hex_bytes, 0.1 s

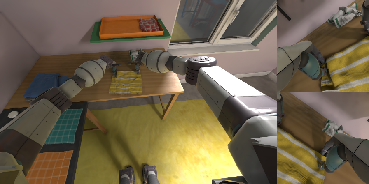R -9 729 786, -1 100 -2, -11 2 99, 23, tips 21 37 153, 30 80 154, 6 81 154. L -238 729 761, 0 100 -1, 10 -1 -99, 13, tips 22 -44 150, 30 -77 153, 6 -79 153. Base. Head -6 54. Camera 749, 0 81 58, 100 0 0

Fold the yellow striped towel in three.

8027FC804800800800F6280C87B7D88007AE7EF8007D57F27FD7FF805800800800CC97F388D8308007AB8188007D480E800800800800800
